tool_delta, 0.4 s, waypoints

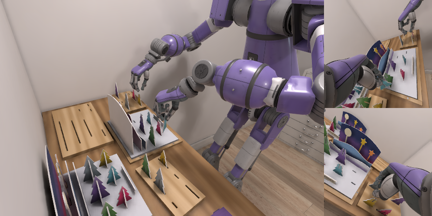R -99 414 873, -7 100 -5, -84 -9 -54, 12, tips 15 33 125, 23 60 126, 6 60 125, -10 41 66. L 22 381 571, -9 100 2, 96 9 -27, 0, tips 15 -40 124, 24 -53 125, 6 -54 124, -10 -42 56. Base. Camera 1337, 1 52 86, 100 -3 0

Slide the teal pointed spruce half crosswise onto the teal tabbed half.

R477490522500500501501t500500500i500500500m500500500r500500500 L556455498501503535500t502487495i499507497m499506497r500500501 B500500500
